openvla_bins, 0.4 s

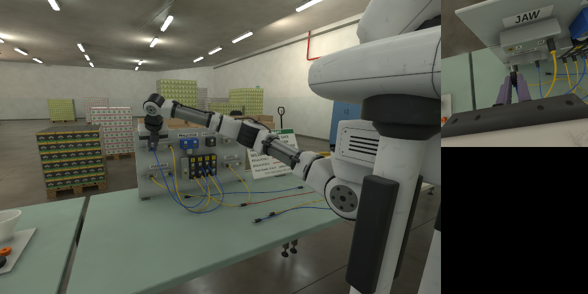R -295 3 896, -26 69 67, 89 -9 44, 13. Base. Camera 475, 1 -98 -21

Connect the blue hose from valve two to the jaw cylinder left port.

122 128 143 128 129 128 1 128 128 128
